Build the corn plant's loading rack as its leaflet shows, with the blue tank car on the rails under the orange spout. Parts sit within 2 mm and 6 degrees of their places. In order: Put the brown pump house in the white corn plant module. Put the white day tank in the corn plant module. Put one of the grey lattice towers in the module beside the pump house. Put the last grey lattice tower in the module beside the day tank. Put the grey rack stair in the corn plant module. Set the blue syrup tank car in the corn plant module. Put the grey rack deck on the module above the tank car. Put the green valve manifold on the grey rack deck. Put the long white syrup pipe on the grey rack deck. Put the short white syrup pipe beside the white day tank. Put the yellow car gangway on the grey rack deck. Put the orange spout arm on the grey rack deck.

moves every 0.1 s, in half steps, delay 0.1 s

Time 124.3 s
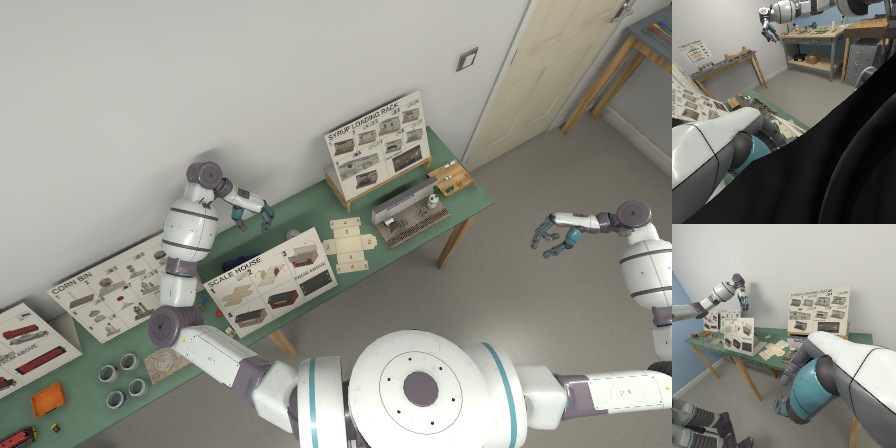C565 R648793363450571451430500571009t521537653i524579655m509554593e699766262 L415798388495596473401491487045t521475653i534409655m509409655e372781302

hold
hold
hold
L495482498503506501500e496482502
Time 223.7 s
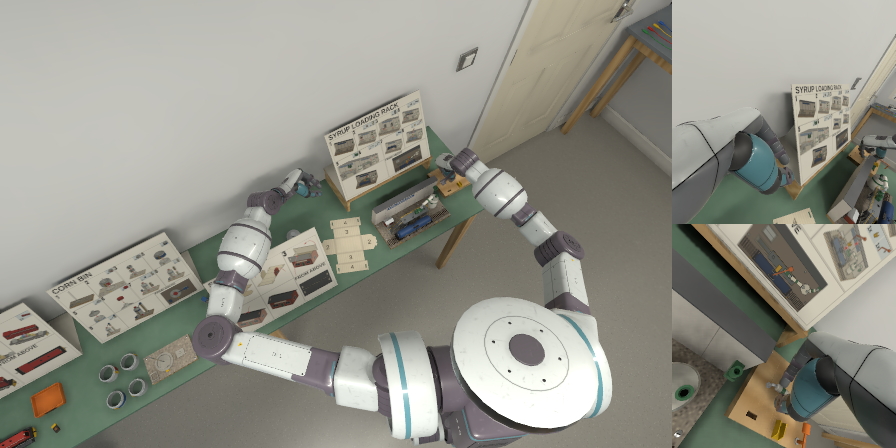C565 R605869476532595496457518588002t521541653i524573655m508554593e670813367 L466813432570571508511501401000t522456653i524428655m509445593e407772290

Rt500504500i501494500
Rt500501500i500497499
Rt501505498i501493497m500500498
Rt501510497i502490496m500499496
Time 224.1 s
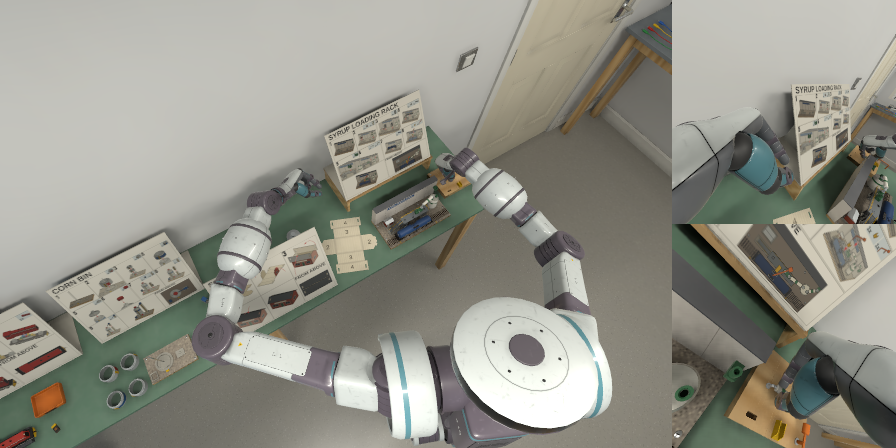C565 R605869476532595496457518588000t521542654i524571655m508554593e670813367 L466813432570571508511501401000t522456653i524428655m509445593e407772290

Rt501512496i502489496
Rm500500496
Rm500500496
Rm500500496
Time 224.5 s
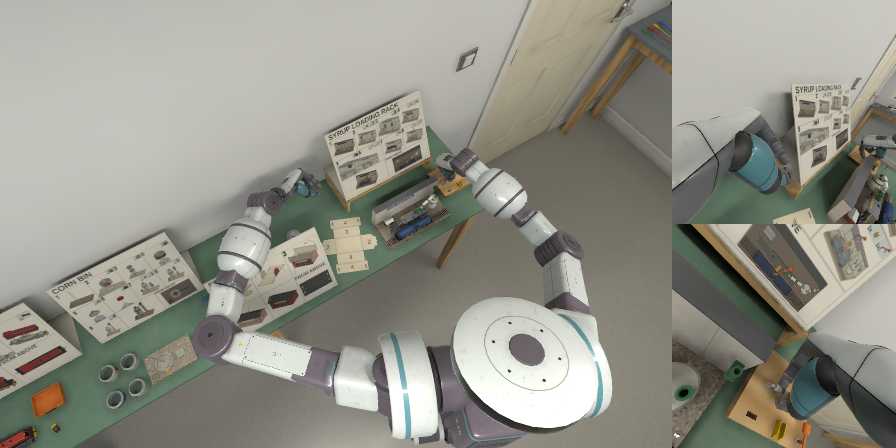C565 R605869476532595496457518589000t521543653i525570655m508554588e670813367 L467813432570571508511501401000t522456653i524428655m509445593e407772290

Rm500500496
hold
R500492500i502489496m500500496
R500480500
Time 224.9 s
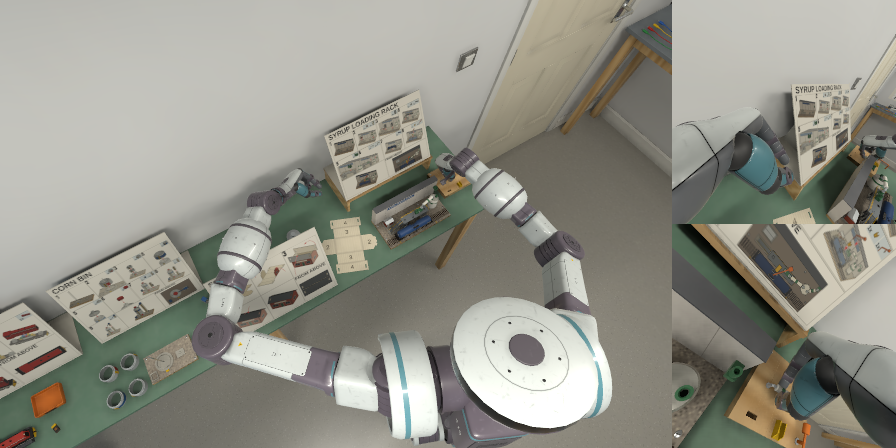C565 R605869476532595496457518588000t521543653i525570655m508554583e670813367 L466813432570571508511500401000t522456653i524428655m509445593e407772290

R499468498500498500500m500500497
R498462496500496500500m500501498
R498458492500488500500
R494452485500480500500t502510497m500502498
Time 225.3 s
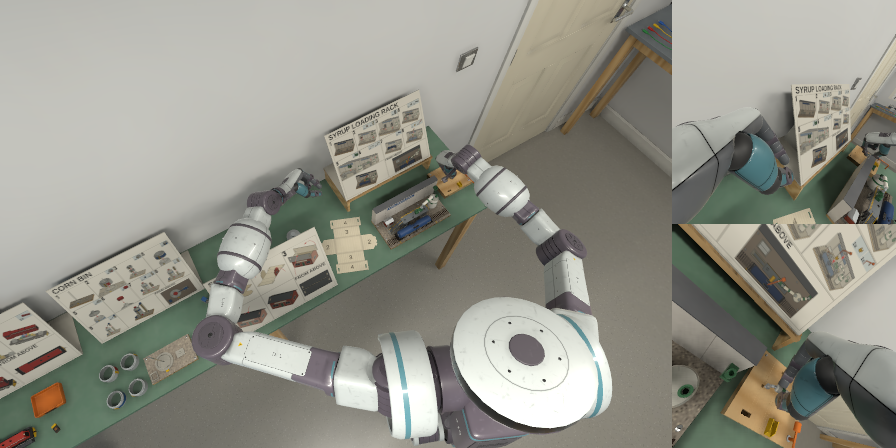C565 R605861476532595498454518587000t521544653i525570655m508555580e672811368 L466813432570571508511501401000t522456653i524428655m509445593e407772290

R491444480499472498500
R488432477497468499500e526468506
R489426476497464499500
R489426474497464499500
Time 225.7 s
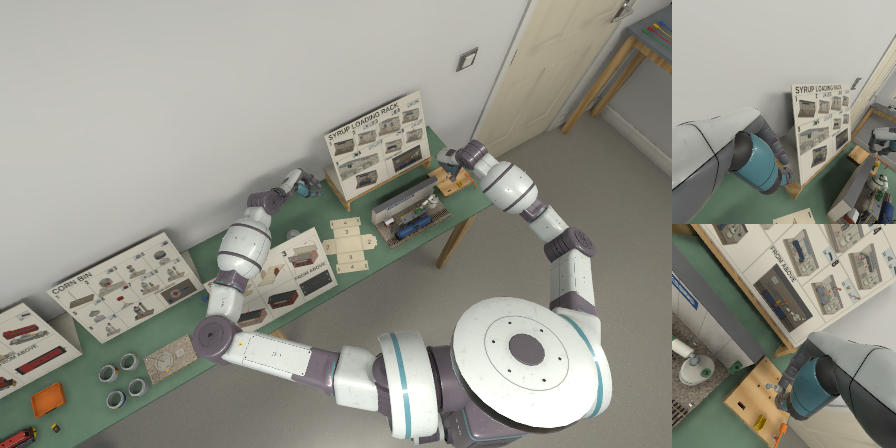C565 R603850472533594504439519577000t521543653i525570655m508556578e676807368 L467813432570571508511501401000t522456653i524428655m509445593e407772290

R487438468499464498500
R484450461499464498500
R481474451497462499500
R478492442497462499500
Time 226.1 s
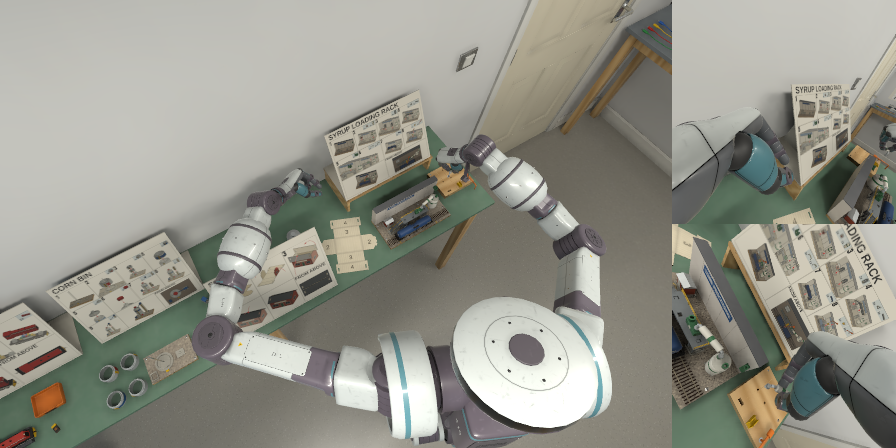C565 R599838464532594513419520555000t521543653i525570655m508556578e682802368 L466813432570571508511500401000t522456653i524428655m509445593e407772290

R475510436497464499500t503511497
R471520434497464499500
R469528446497464499500
R467536468497468499500
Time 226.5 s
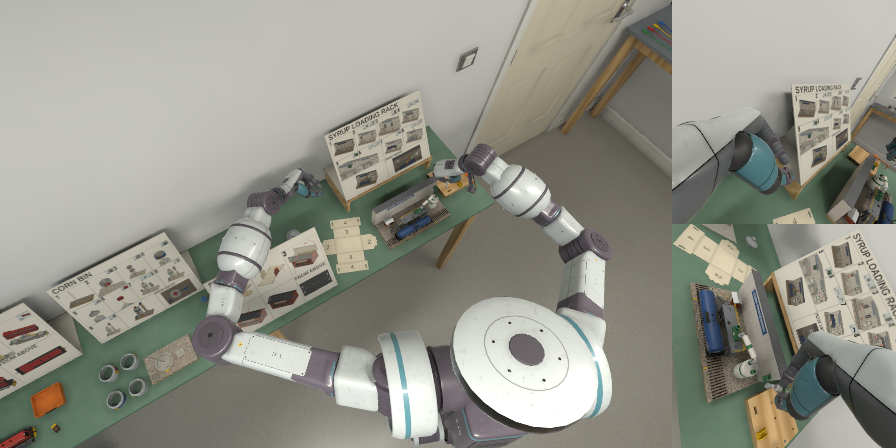C565 R594840453528594519409520535000t521543653i525570655m508556578e686803365 L467813432570571508511500401000t522456653i524428655m509445593e407772290

R470540487497474499500
R476534497498480501500
R485520501500488500500
R495510503500494500500
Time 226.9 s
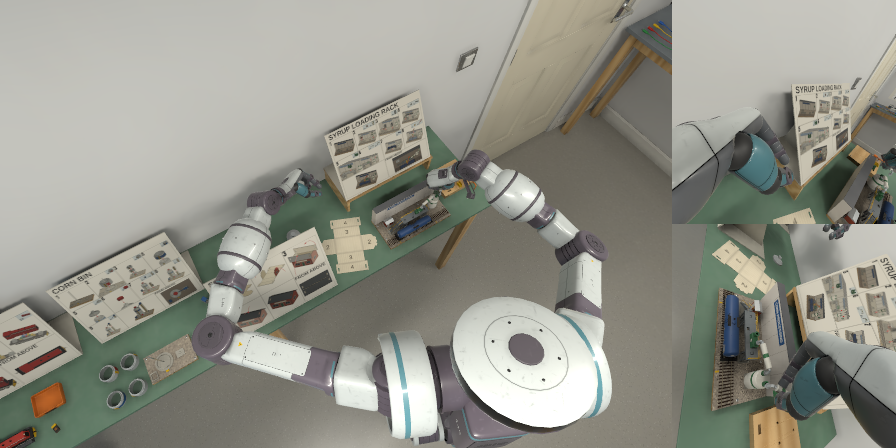C565 R589847451525594523404521519000t521543653i525570655m508556578e684806364 L466813432570571508511500401000t522456653i524428655m509445593e407772290

R500502500
hold
hold
hold
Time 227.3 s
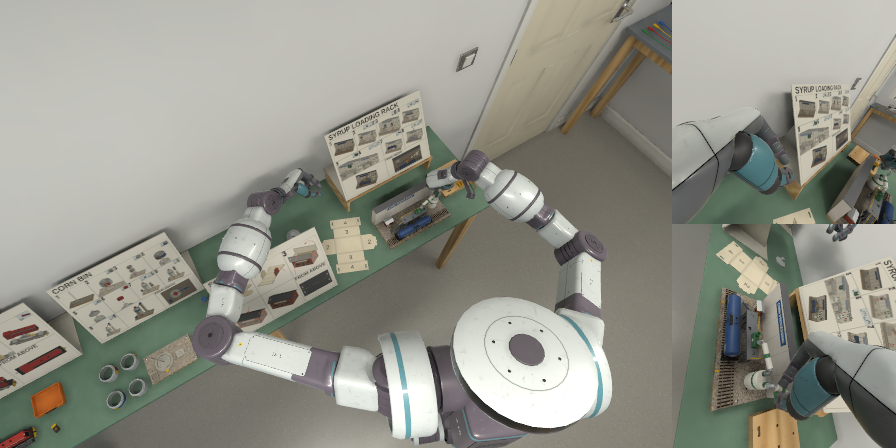C565 R588847451525594524404521517000t521543653i525570655m508556578e684807364 L467813432570571508511501401000t522456653i524428655m509445593e407772290

R497502506501504502500
R494504510502508504500
R493506508502508504500
R494508506
R497506504501502502500
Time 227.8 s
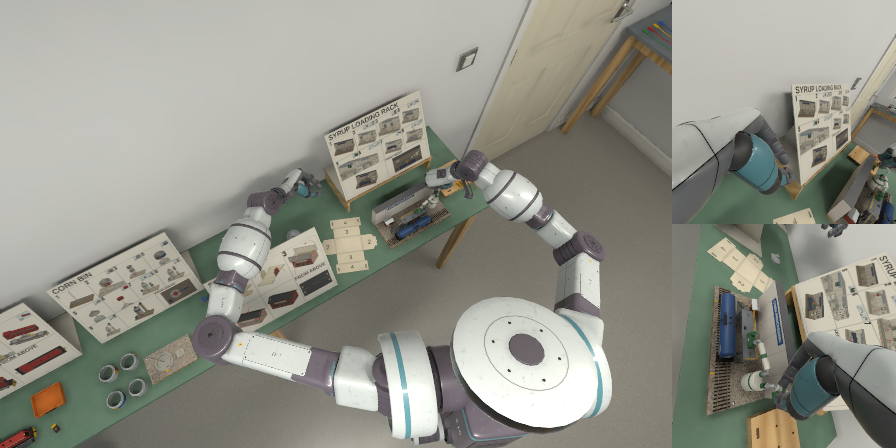C565 R587848452524594523404519522000t521543653i525570655m508556578e683808364 L466813432570571508511500401000t522456653i524428655m509445593e407772290

hold
R500500500
hold
hold
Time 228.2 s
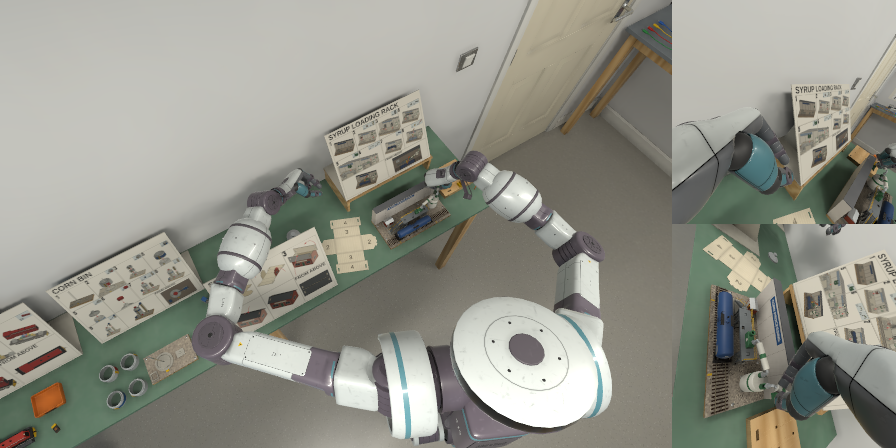C565 R587849453524594523404518522000t521543653i525570655m508556578e683808364 L467813432570571508511501401000t522456653i524428655m509445593e407772290

hold
R500500500502500499500
R499502498502498499500
Rt504511497i501490497
R500504500
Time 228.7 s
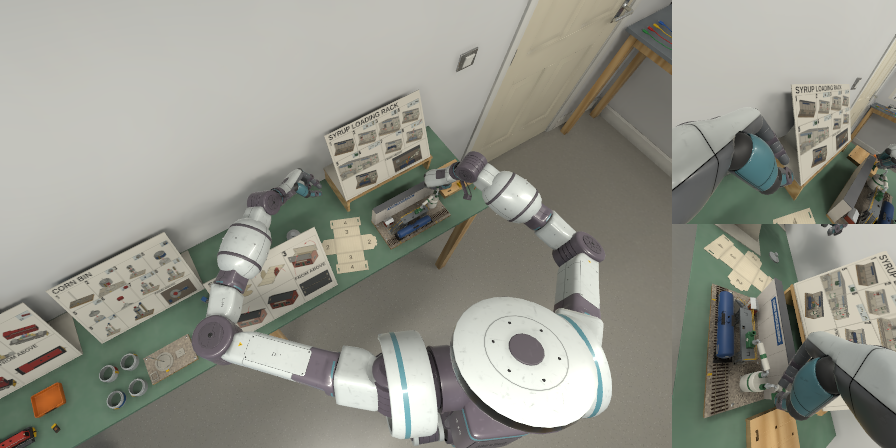C565 R587849452524594524404519522000t521543653i525570655m508556578e683808364 L466813432570571508511501401000t522456653i524428655m509445593e407772290

R500504500
R500506500
R500506500
R500508500
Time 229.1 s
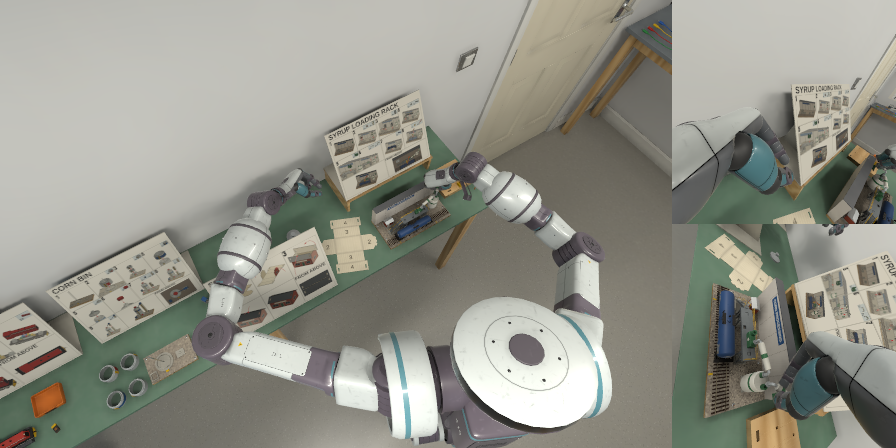C565 R587850452524594524404519522000t523544653i524571655m508556578e683808364 L466813432570571508511501401000t522456653i524428655m509445593e407772290

R500500500
hold
hold
hold
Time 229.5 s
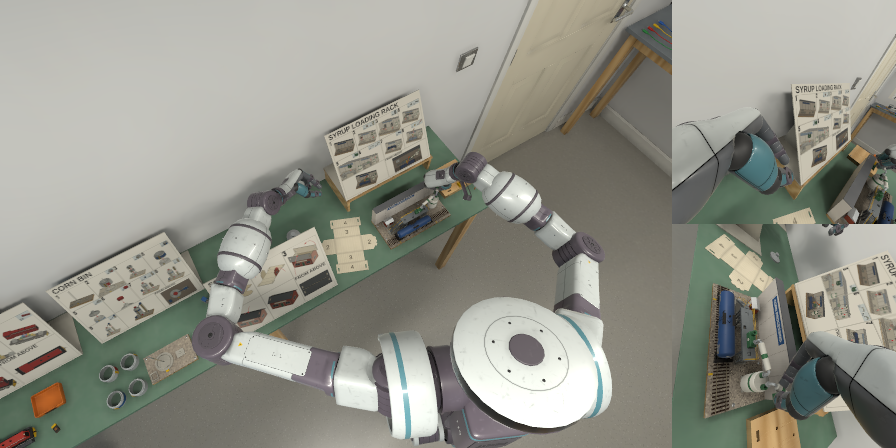C565 R587850452524594524404519522000t523544653i524571655m508556578e683808364 L466813432570571508511500401000t522456653i524428655m509445593e407772290

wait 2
R500498500
R500494500502498499500
R500494500502496499500t501510497
R502496499502494499500
